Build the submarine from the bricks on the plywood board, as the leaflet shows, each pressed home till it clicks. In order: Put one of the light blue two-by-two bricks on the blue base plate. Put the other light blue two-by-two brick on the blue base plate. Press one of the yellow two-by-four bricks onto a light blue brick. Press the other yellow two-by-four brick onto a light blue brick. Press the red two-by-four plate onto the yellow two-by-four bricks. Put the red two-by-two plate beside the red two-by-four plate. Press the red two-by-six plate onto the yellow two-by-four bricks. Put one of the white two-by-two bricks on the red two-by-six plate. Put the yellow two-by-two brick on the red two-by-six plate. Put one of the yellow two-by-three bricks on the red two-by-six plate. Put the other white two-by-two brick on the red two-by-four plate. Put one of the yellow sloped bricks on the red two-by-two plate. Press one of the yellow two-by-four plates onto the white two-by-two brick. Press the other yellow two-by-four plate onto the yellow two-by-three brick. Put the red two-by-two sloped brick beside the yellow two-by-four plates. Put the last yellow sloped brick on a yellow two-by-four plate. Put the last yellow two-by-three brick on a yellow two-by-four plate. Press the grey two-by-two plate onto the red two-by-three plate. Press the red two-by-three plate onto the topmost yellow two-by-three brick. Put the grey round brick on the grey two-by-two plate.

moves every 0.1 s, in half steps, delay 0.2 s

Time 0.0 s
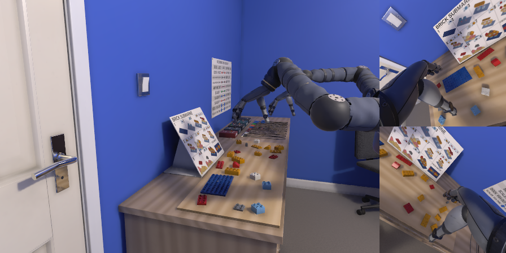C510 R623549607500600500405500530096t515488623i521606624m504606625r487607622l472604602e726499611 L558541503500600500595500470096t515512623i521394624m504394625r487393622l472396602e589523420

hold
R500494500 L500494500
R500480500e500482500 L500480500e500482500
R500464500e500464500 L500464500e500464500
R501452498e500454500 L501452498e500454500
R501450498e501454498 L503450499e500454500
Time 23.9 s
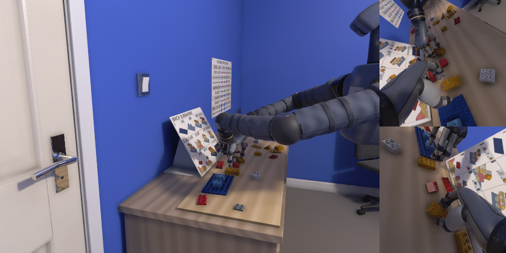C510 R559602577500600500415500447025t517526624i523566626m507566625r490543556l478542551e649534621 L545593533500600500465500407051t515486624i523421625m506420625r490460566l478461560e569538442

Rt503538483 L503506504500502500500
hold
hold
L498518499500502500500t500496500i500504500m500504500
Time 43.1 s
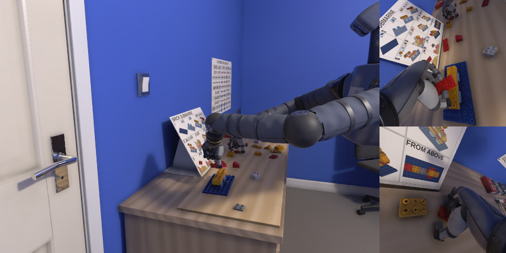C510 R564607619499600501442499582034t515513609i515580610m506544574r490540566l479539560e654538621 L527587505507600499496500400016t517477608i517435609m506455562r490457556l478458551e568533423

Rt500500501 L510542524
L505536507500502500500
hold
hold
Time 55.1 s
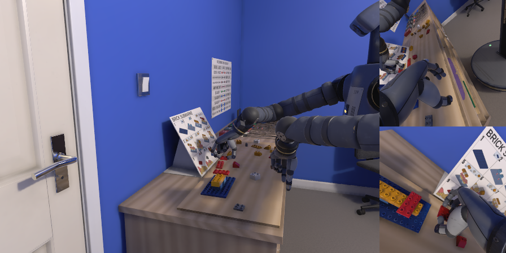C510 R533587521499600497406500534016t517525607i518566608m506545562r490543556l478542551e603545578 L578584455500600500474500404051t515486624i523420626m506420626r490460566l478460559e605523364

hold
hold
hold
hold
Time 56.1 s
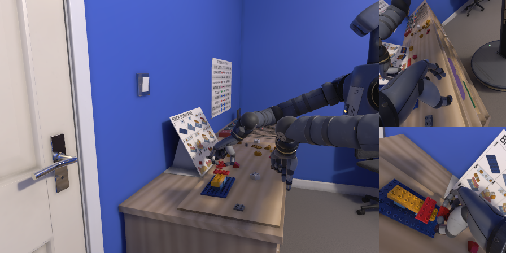C510 R531591516498600497406499534016t517525607i518566608m506545562r490543556l478542551e603547576 L578584455500600500474500404051t515486624i523420626m506420626r490460566l478460559e605523364

R505510491500504500500
R507518483500508500500
R506518485
R501514494
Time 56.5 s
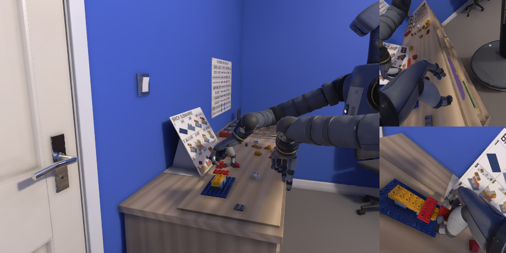C510 R532593514498600497407500537016t517525607i518566608m506545562r490543556l478542551e602548574 L578584455500600500474500404051t515486624i523420626m506420626r490460566l478460559e605523364

R500510496
R498506495
R496506495t502512495
R494506499
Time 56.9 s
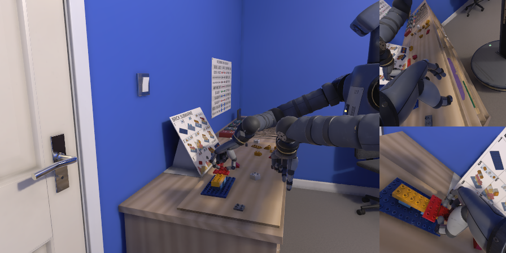C510 R532595513498600497407499538016t517525607i518567608m506545562r490543556l478542551e602549572 L578584455500600500474500404051t515486624i523420626m506420626r490460566l478460559e605523364

R495506502
R494504503
R492504502
R492504502
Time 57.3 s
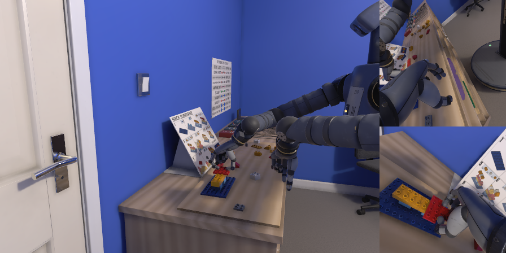C510 R531595513498600497407500537016t517525607i518566608m506545562r490543556l478542551e602549572 L578584455500600500474500404051t515486624i523420626m506420626r490460566l478460559e605523364

R496504503
R501506503
R502510501
R502516501
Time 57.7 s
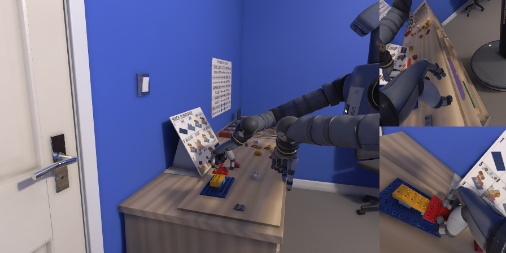C510 R531595513498600497407499537016t518525607i518566608m506545562r490543556l478542551e602549572 L578584455500600500474500404051t515486624i523420626m506420626r490460566l478460559e605523364

R502516501
hold
hold
R499504502t501509497i501489496
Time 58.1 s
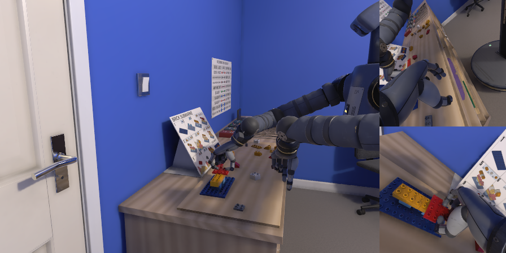C510 R531596513498600497407499537016t518525607i518567608m506545562r490543556l478542551e602550572 L578584455500600500474500404051t515486624i523420626m506420626r490460566l478460559e605523364

R499498502t500503499i500496499
R500496500t500499500i500501500
R500492504t500498500i500502500
R501476519t500496500i500504500
R503464542500498500500t500495501i500505500
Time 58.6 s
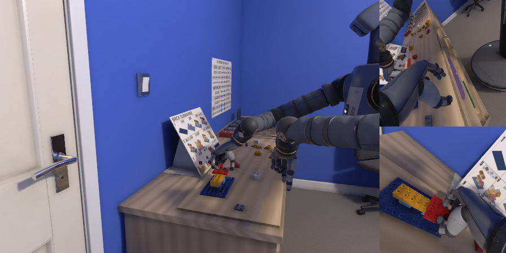C510 R531596513498600497407500537016t518525607i518567608m506545562r490543556l478542551e602549572 L578584455500600500474500404051t515486624i523420626m506420626r490460566l478460559e605523364

R505478580501494498500t498489504i498512502m500499505r500499502l501498502e523478567
R505500614503488499500t498492502m500498507r500498506l500499503e543482590
R507514628503486499500i498508502m500498508r500499505l500499504e556486595
R509520629501486498500m500500506r500499503l500499503
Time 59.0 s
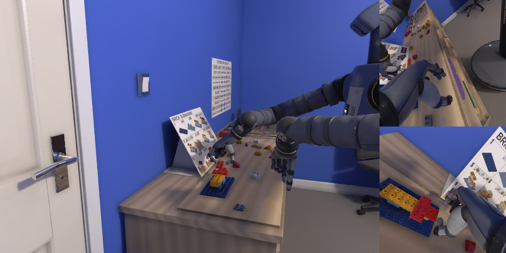C510 R532591526499600498406500534029t517516609i517576609m506544565r490542557l478541552e607546585 L578584455500600500474500404051t515486624i523420626m506420626r490460566l478460559e605523364

R508524626503486499500i499501500m500500505r500500502l501498504
R508530617503486499500i499500500r500500502
R505536589m500500502r500500502l501499504 L500500500
R502538556500496500500r500500502l500500502
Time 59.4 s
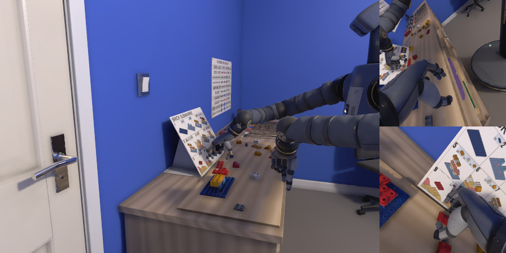C510 R533595554500600500403500524034t516513609i516581611m506543573r490541562l478539557e621544602 L578584455500600500474500404051t515486624i523420626m506420626r490460566l478460559e605523364

R500526525r500500502
hold
Rr500500502
R502500501r500499501
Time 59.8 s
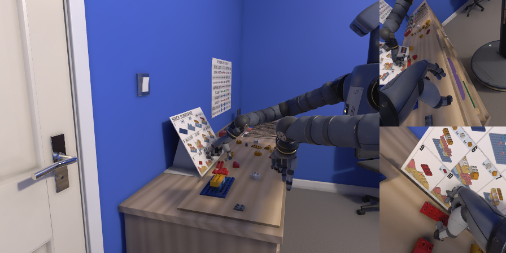C510 R533602564500600500402500521034t516513609i515581611m506543574r490541564l478539559e625545605 L578584455500600500474500404051t515486624i523420626m506420626r490460566l478460559e605523364

hold
R507504499500502500500
R511508497
R508518498e500502500
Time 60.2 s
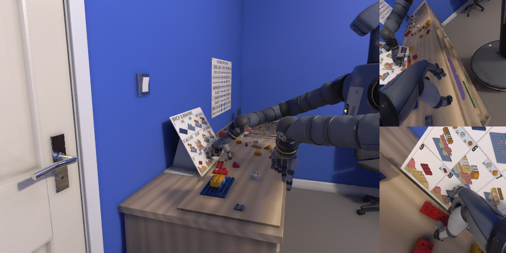C510 R534602564500600500402500521034t516513609i515581611m506543574r490540566l478539559e625545605 L578584455500600500474500404051t515486624i523420626m506420626r490460566l478460559e605523364

R503526499
R500524500
R500518500
hold
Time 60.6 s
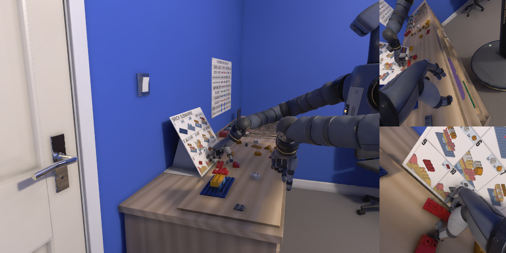C510 R535606564500600500402500522033t516513609i515580610m506543574r490540566l478539559e626546604 L578584455500600500474500404051t515486624i523420626m506420626r490460566l478460559e605523364

R499506502501500498500
hold
Rt499500500
Rt500505497i501497497
Rt501506497i501496497
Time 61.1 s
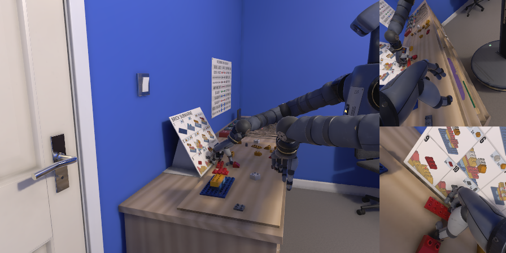C510 R535607564499600500402499522033t516513609i515579610m506543574r490540566l478539559e625547604 L578584455500600500474500404051t515486624i523420626m506420626r490460566l478460559e605523364

R500506500
Rt501505499i501495500
Rt500504500i500495500
hold
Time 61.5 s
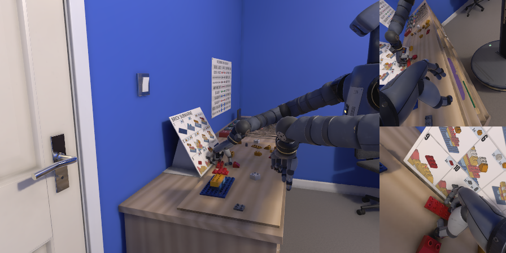C510 R535608564500600500402500522025t517519606i516575607m506543574r490540566l478539559e625547604 L578584455500600500474500404051t515486624i523420626m506420626r490460566l478460559e605524364

Rt500502500i500495500
Ri501495500
Rt501501500
Rt501503500i501495500
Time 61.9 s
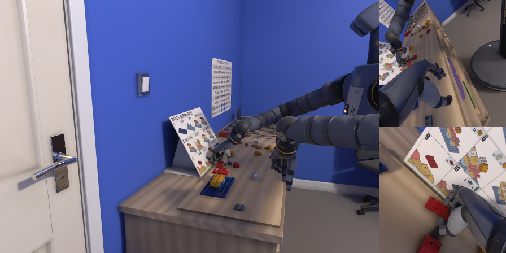C510 R535608564500600500402500522018t516523606i517569607m506543574r490540566l478539559e625547604 L578584455500600500474500404051t515486624i523420626m506420626r490460566l478460559e605523364

Rt501504500i499500500
Rt500501499i500498499
Rt500505498i501494497m500500498r500500498l501501498
Rt500509497i502490496m500500497r500500497
Ri502490496m500500497l501501497
Rt501511497i502488496m500500497r500500497
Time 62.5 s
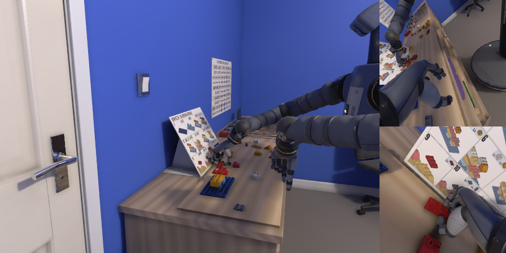C510 R535608564500600500402500522016t517524606i517567607m506543573r490540565l479539558e625547604 L578584455500600500474500404051t515486624i523420626m506420626r490460566l478460559e605523364

Rm500500497r500500497l500500498
Ri502488495m500500497l500500498
Rm500500497r500500497l500500498
R500498500
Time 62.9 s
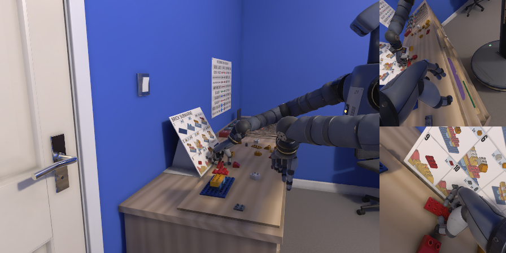C510 R535608564500600500402500522015t517525607i518567608m506543569r490540561l479540555e625547604 L578584455500600500474500404051t515486624i523420626m506420626r490460566l478460559e605523364

R499476497t500511496m500500497r500501497l500501498
R497450489
R492436460499502502500t500511495m500500497l500501498
R489436426497506501500m500501498r499501498l500501498
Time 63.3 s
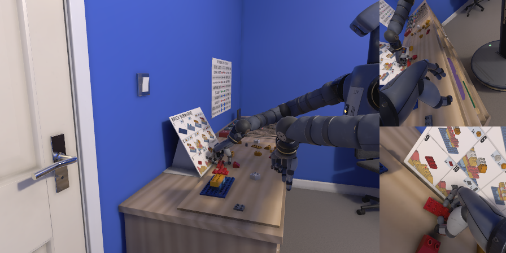C510 R535604563500600500402500522015t517525607i518566608m506543566r490541558l479541553e625545605 L578584455500600500474500404051t515486624i523420626m506420626r490460566l478460559e605524364

R483450403497506501500e444494452
R480464392497506501500e439496440
R479474389497506501500m500501499r500502499e439500431
R482478389496506500500e443504424
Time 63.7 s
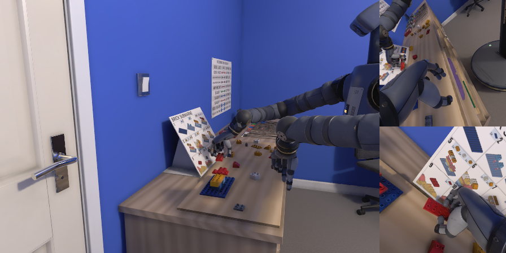C510 R532592547499600498403500525016t517525607i518567608m506544563r490542556l478542551e614544595 L578584455500600500474500404051t515486624i523420626m506420626r490460566l478460559e605523364

R482480389496506500500e446502417
R481480386497506501500e449498412
R481482386496506503500e454496408
R482484389496506503500e460496404
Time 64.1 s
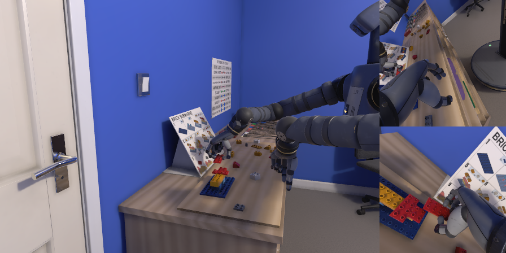C510 R528587522499600496405500530016t517525607i518567608m506545563r490543556l478542551e602544578 L578584455500600500474500404051t515486624i523420626m506420626r490460566l478460559e605523364

R483496391497506501500e468496402
R484512401497504501500e478500405
R489530435e493508437
R496540473499502502500e499506472
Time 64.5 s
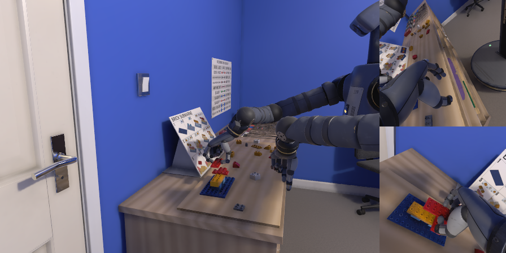C510 R524586498498600493406501534016t517525607i518567608m506545563r490543556l478542551e595543556 L578584455500600500474500404051t515486624i523420626m506420626r490460566l478460559e605523364

R500530496e500502496
R500510500
hold
hold
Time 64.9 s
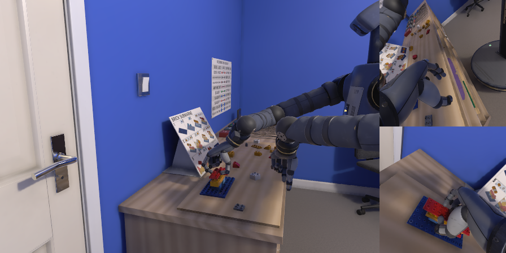C510 R523592492497600493406500535016t517525607i518567608m506545563r490543556l478542551e595544553 L578584455500600500474500404051t515486624i523420626m506420626r490460566l478460559e605523364

R499506502
R495514504503500499500e497494496
R498518504e496490498
R499512502e496490503
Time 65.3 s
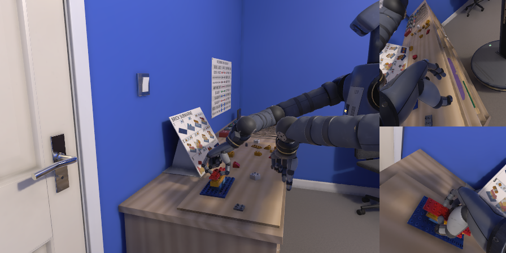C510 R523593492497600493406500535016t517525607i518567608m506545563r490543556l478542551e595544552 L578584455500600500474500404051t515486624i523420626m506420626r490460566l478460559e605523364

R502508505e499496506
R502504508
R504504505
R506504501
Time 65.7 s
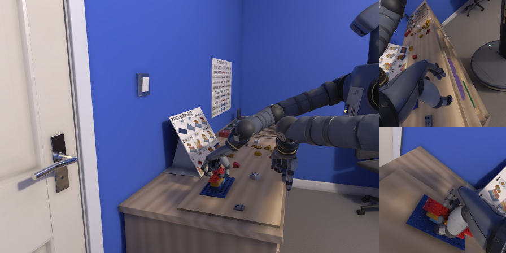C510 R522595492497600494406500535016t518525607i518567608m506545563r490543556l478542551e594542553 L578584455500600500474500404051t515486624i523420626m506420626r490460566l478460559e605523364

R507504499
R507504499
R505502498
R508502498
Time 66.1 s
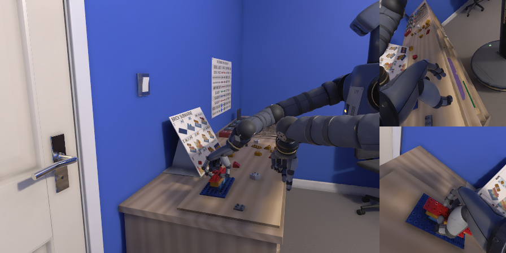C510 R523595493497600494406500535016t518525607i518567608m506545563r490543556l478542551e595543554 L578584455500600500474500404051t515486624i523420626m506420626r490460566l478460559e605523364

R503504499
R497504501
hold
hold
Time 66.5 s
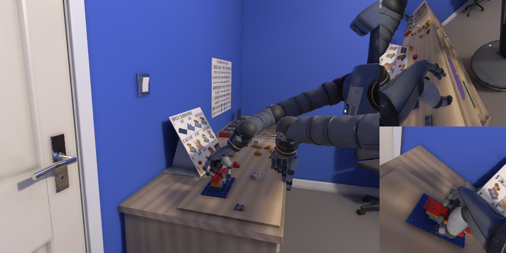C510 R524595492497600494406500535016t517525607i518567608m506545563r490543556l478542551e595543554 L578584455500600500474500404051t515486624i523420626m506420626r490460566l478460559e605523364

hold
R497502501t500505498i501494497
R497500501t500501500i500499500
Rt500498500i500501500
R499496502t500497500i500503500
R499486502506500497500t500495501i500505500
R498478499512500495500t499495500i499506500m500499503r500499502l500499501
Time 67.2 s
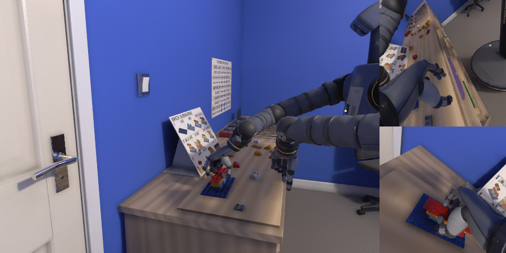C510 R524595492498600494406500535017t517524607i518568608m506545563r490543556l478542551e595543554 L578584455500600500474500404051t515486624i523420626m506420626r490460566l478460559e605523364

R499482497t499498500m500499506r500496503l501497503
R501494498504500500500t499500499i499502499r500499505l500499504
Rm500500506r500499504l500499503
Rm500500506r500500507l500500506
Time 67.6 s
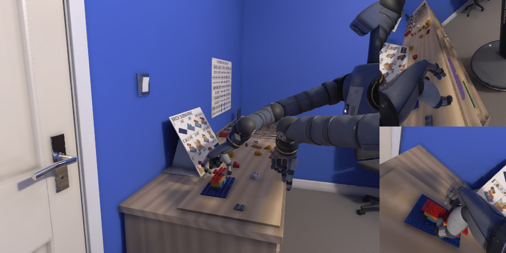C510 R524592492500600500406500535024t517519607i517574608m506544567r490541558l478540553e593540551 L578584455500600500474500404051t515486624i523420626m506420626r490460566l478460559e605523364

R501500503t501505500i500496500m500499506r500499506l501499505
R505500507t501512500i501488501
R511500513
R510500512t500501499i500499499m500500499
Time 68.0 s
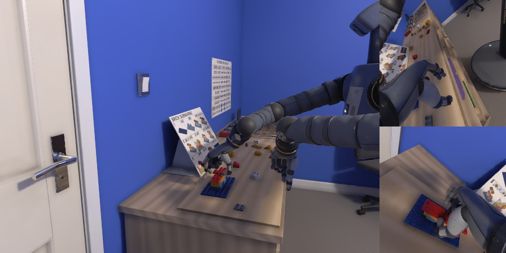C510 R524592493500600500406500535020t517522607i517572608m506543574r490540565l479539559e594540552 L578584455500600500474500404051t515486624i523420626m506420626r490460566l478460559e605523364

Ri501497499m500501500
Rt500502500
Rt500499500i501494499m500500499r500500499
Rt500501500i500498500m499500500r499500500
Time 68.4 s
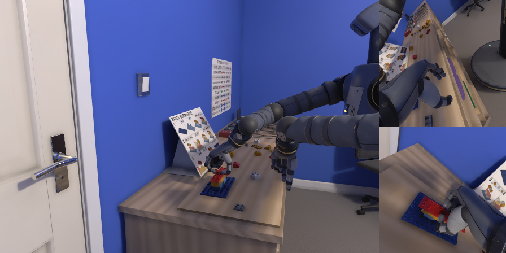C510 R525592495499600500406499535012t517527606i518565608m506543574r490540566l479539559e594541554 L578584455500600500474500404051t515486624i523420626m506420626r490460566l478460559e605523364

Rt501502500m500499500r500500501
R500506500t501505499i500497499m500500499r500500499l500500499
R500514500t500502500i499500500m500500501r501500500l500500501
R500532500t500502499i500498499m500501500l501500500
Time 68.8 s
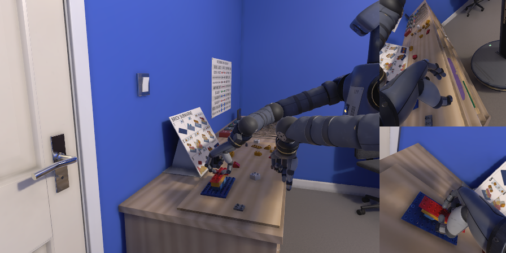C510 R525592495500600500406500535008t517530606i518561607m506543574r490540566l479539559e594541554 L578584455500600500474500404051t515486624i523420626m506420626r490460566l478460559e605523364

R500542500i500502501m500500501r500500501l500500501
R502544501t500501502
R501536503t501500502i500499502r499500500l500500499
R501518503t501503501i500496501m500500497r500500497l500500498e497498501
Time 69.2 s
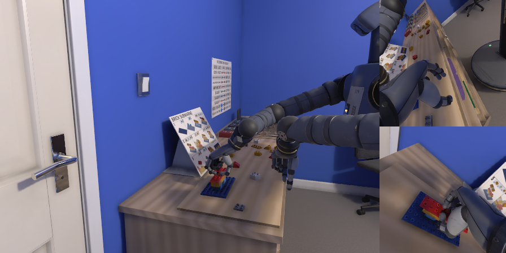C510 R525595494498600500406498535003t517534603i519560604m506543574r490540566l479539560e595543553 L579584455500600500474500404051t515486624i523420626m506420626r490460566l478460559e605523364

R499502502t501507499i501492499l501500497
R501500503m500500497r500500497
R501500503i501496499m500500497r500500497l501501497
Rt500500501i499501502m500500497r500500497
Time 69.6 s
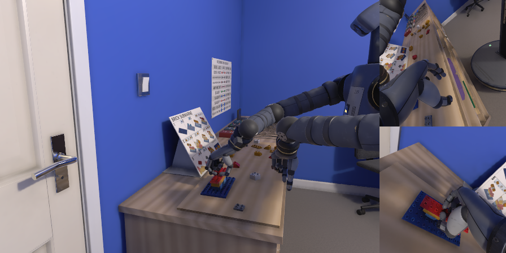C510 R525595494499600500406499535000t518538603i519555604m506543571r490540564l479539557e594542554 L578585455500600500474500404051t515486624i523420626m506420626r490460566l478460559e605524364

Rt499492504i498509505m500500502r500500502l500500502
Ri498508504m500501504r500501504l500500503
R500498500i499508504
R500498500i499506502m500500502r500500502l500500502
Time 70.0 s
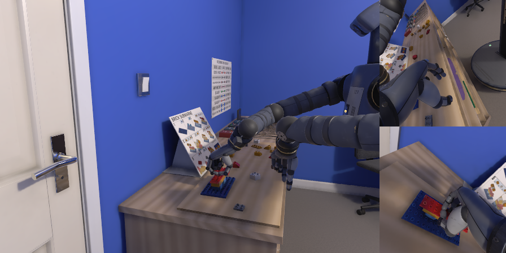C510 R525595494499600500406499535000t518537605i519557606m506543570r490540563l479539557e594541554 L578584455500600500474500404051t515486624i523420626m506420626r490460566l478460559e605523364

R500498500t500498501i499505502m500500502
Rt500499500
hold
Rt500501500
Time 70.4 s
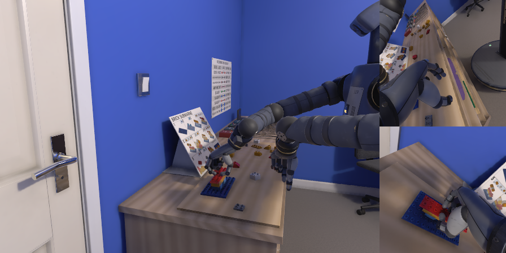C510 R526594494500600500406499535007t517532607i518563608m506544574r490540566l479539559e594541554 L578584455500600500474500404051t515486624i523420626m506420626r490460566l478460559e605523364

R499508502i500500501
R499532502
R500550500i500500501
R502550501
R502540501
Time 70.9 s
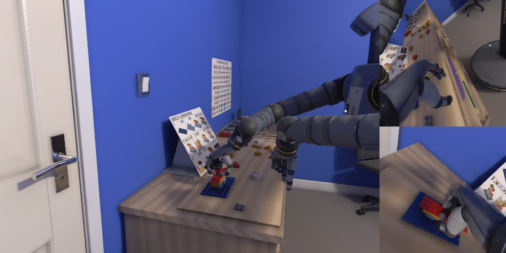C510 R525595494498600500406498535005t517533605i518562606m506544575r490540566l479539559e594542553 L578584455500600500474500404051t515486624i523420626m506420626r490460566l478460559e605523364

R502518501i499500505
R502502501t501499504
R502500501i499500505
Ri499501504
